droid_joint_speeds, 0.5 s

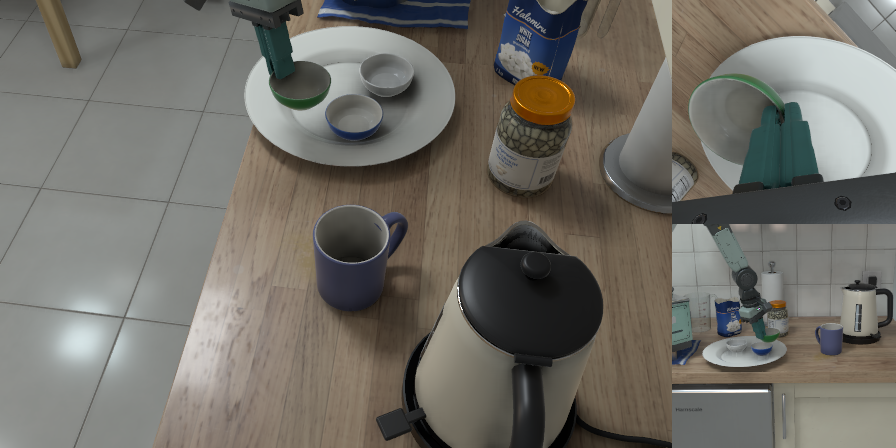R joints 92 45 34 126 -43 11 -122, 228 -364 121, 28 2 -96, -95 -11 -28, 5. Camera 864 -761 717, -49 38 -79, 61 79 0

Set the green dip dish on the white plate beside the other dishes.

[-0.04, -0.07, -0.39, 0.45, -0.38, -0.37, -0.23, 1.00]
